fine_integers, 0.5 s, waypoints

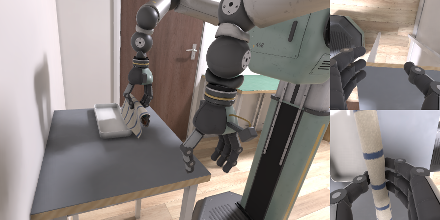R 544 -189 106, -1 1 -100, -100 -1 1, 16, tips 0 -28 146, 23 6 147, 0 5 147, -23 6 147. L 500 223 115, 0 0 -100, 100 1 0, 63, tips 0 41 145, 23 -39 147, 0 -39 147, -23 -40 147. Base. Camera 751 528 380, -38 -85 -36, -92 37 9
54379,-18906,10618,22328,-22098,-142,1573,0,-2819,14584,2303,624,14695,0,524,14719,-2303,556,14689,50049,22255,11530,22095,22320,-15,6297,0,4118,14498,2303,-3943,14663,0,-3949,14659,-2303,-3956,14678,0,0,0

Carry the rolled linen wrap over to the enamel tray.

53682,-27809,10482,22425,-22000,-16,77,0,-1447,14196,2303,-8,14413,0,-165,14398,-2303,-53,14418,50037,22227,11543,22087,22313,-20,6374,0,4128,14497,2303,-3922,14664,0,-3929,14660,-2303,-3990,14680,7,-7,0
